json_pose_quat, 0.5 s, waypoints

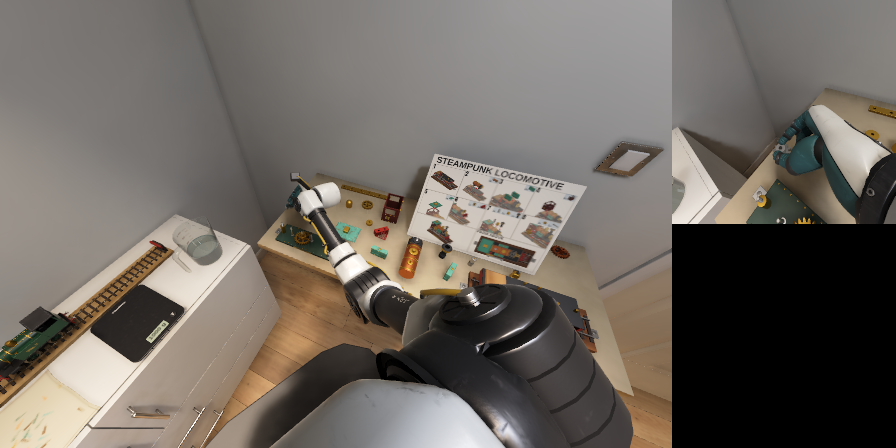R 672 -261 98, 43 56 -71, 79 -61 0, 3, tips 15 34 124, 16 59 125, 7 45 63, -10 42 56, -22 42 51. Base. Head -34 48. Camera 59 -48 677, 55 -38 -75, -57 -82 0
{"arm": {"position": [0.672, -0.261, 0.098], "rotation": [0.170, -0.830, -0.407, -0.342], "gripper": 0.003, "thumb": [0.015, 0.034, 0.124], "index": [0.016, 0.059, 0.125], "middle": [0.007, 0.045, 0.063], "ring": [-0.010, 0.042, 0.056], "little": [-0.022, 0.042, 0.051]}, "base": [0.000, 0.000, 0.000], "head": [-0.601, 0.837]}

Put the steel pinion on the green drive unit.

{"arm": {"position": [0.594, -0.224, 0.094], "rotation": [0.188, -0.806, -0.453, -0.331], "gripper": 0.000, "thumb": [0.016, 0.042, 0.121], "index": [0.017, 0.051, 0.122], "middle": [0.007, 0.045, 0.062], "little": [-0.021, 0.042, 0.051]}}
